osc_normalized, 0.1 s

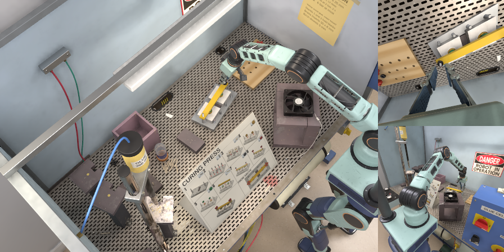R 731 41 120, 31 0 -95, -1 100 0, 26. Base. Camera -114 907 1746, 42 -30 -86, -70 -71 -9

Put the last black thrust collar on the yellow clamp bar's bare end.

[0.010, -0.091, 0.050, 0.000, -0.008, 0.007, 0.63, 0.000, 0.000, 0.000]
